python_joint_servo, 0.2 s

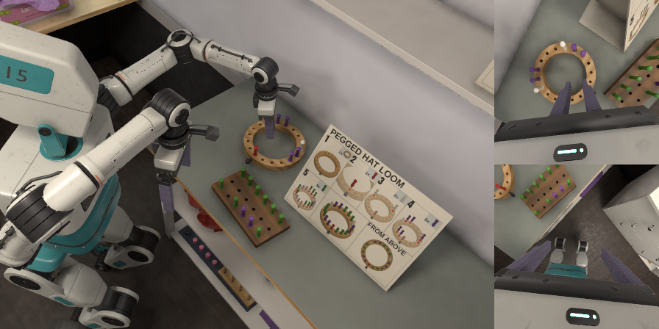R joints 149 10 -112 77 -32 98 -120, 371 -25 316, 0 0 -100, 0 -100 0, 128. L joints 112 53 -101 78 96 -91 28, 561 379 127, 18 3 -98, 7 -100 -1, 27. Torso joints 212. Base. Camera 590 -592 1178, -6 61 -79, 98 19 8
right.servo_j([2.607, 0.166, -1.951, 1.346, -0.560, 1.705, -2.099])
right.gripper.move(0.128)
left.servo_j([1.961, 0.926, -1.770, 1.359, 1.678, -1.580, 0.486])
left.gripper.move(0.027)
torso.move(0.212)
base.move(0.000, 0.000, 0.000)

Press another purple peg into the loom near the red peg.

left.servo_j([1.961, 0.875, -1.760, 1.438, 1.711, -1.567, 0.531])
